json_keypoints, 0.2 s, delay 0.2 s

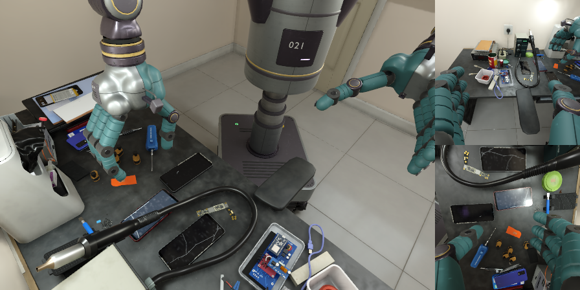R 659 -508 156, 18 1 -98, 65 -75 11, 123, tips 0 -77 232, 37 74 234, 0 74 234, -37 74 234. L 676 33 277, 61 -68 -41, -74 -67 3, 202, tips 0 120 232, 37 -117 234, 0 -117 234, -37 -117 234. Camera 1114 -336 646, -71 4 -71, 1 100 5
{"right": {"points": [638.1, -509.1, 274.5, 612.3, -454.6, 148.4, 706.0, -561.9, 164.3], "thumb": [0.0, -77.2, 232.0], "index": [36.8, 74.5, 234.4], "middle": [0.0, 74.5, 234.4], "ring": [-36.8, 74.5, 234.4]}, "left": {"points": [603.7, 114.9, 325.4, 594.6, -41.9, 280.5, 758.2, 107.5, 272.9], "thumb": [0.0, 119.6, 231.8], "index": [36.8, -116.9, 234.5], "middle": [0.0, -116.9, 234.5], "ring": [-36.8, -116.9, 234.5]}}

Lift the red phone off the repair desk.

{"right": {"points": [698.1, -522.6, 216.4, 657.4, -461.5, 97.1, 765.8, -556.6, 98.7], "thumb": [0.0, -77.6, 232.0], "index": [36.9, 75.0, 234.4], "middle": [0.0, 75.0, 234.4], "ring": [-36.9, 75.0, 234.4]}, "left": {"points": [604.5, 113.7, 324.6, 595.0, -43.1, 280.0, 759.0, 105.8, 272.2]}}
